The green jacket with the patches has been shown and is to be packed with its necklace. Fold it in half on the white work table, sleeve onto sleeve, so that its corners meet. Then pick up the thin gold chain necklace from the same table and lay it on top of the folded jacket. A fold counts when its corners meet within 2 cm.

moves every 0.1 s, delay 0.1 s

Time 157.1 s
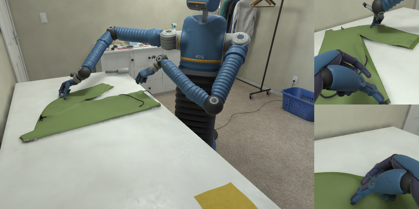C527 R332669605473579445412502547016t517519645i515564642m506535579r491532570e410573725 L473647628473586542584500554026t516488644i515429642m506466581r491469570e585645531

hold
Rt498505500
hold
Rt498503500i500497499
Rt499522500i502481494m500499499r500500498
Rt501540496i504467485m500500496r500500496
Rt501550492i504464481
Rt501544488i505474486m500500496r500501496
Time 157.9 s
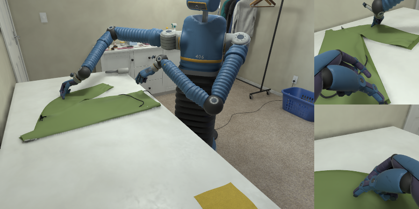C527 R332669605473579445412503547000t518535645i516546635m506535576r491532567e410573725 L473647628473586542584500554026t516488644i515429642m506466581r491469570e585645531

Rt501542488i505473486m500500496r500501496
Ri505472484
Rt500542487i505469482m500500496r500501497
Rt501543487r500501497
Rm500500496r500501497
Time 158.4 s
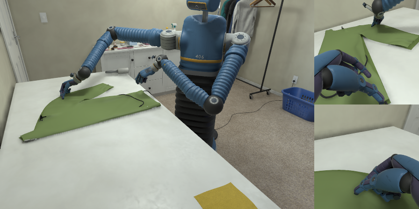C527 R332669605473579445412502547000t519538644i516547638m506536572r491533562e410573725 L473647628473586542584500554026t516488644i515429642m506466581r491469570e585645531

Rt501544487i506468481m500500496r500501497
Ri505468480r500501498
R501499502m500501496r500502498
R501499504i506468480
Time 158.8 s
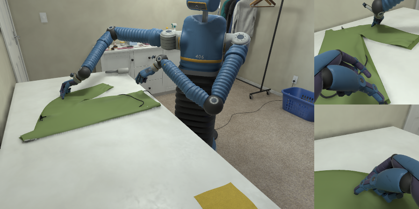C527 R332669605473579445412502547000t519538645i516547638m506536569r491534558e410573725 L473647628473586542584500554026t516488644i515429642m506466581r491469570e585645531

R502499506
R502499508t500544486
R502499508
R502499509
